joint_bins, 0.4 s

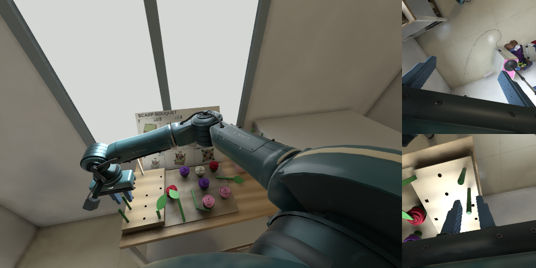R joints 79 9 -95 79 -100 82 -85, 467 17 113, 0 -1 -100, 41 91 0, 26. L joints 122 87 -89 133 115 -112 79, 268 337 359, 0 -1 -100, -48 88 -1, 110. Torso joints 412. Base. Head -36 37. Camera 100 -50 594, 65 -46 -60, -58 -81 0

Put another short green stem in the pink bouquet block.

127 129 128 129 127 126 128 0 128 128 128 128 128 128 128 255 128 128 128 128 128 128
